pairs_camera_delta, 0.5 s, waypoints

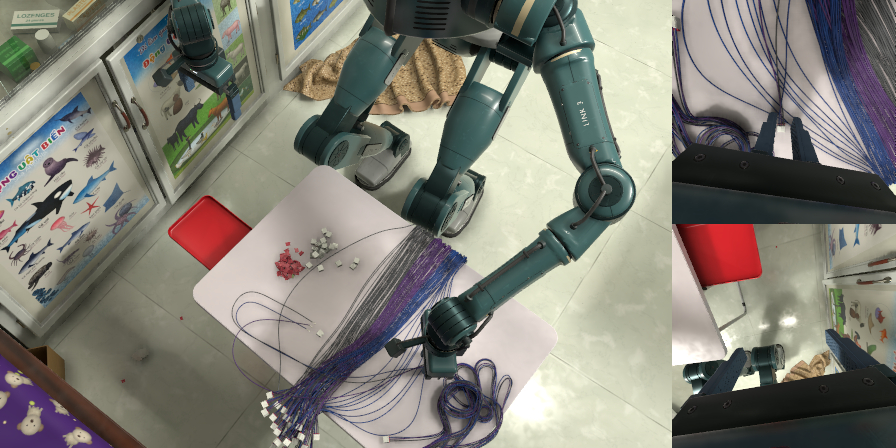R -243 -246 1450, 2 47 88, -81 -51 29, 110. L 167 250 1342, -8 47 88, -2 -88 47, 21. Camera 1820, -2 -47 -88

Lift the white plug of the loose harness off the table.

L: position x=+0 y=+0 z=+0 rotation rx=+0.0 ry=-0.2 rz=-0.4 grip=-4
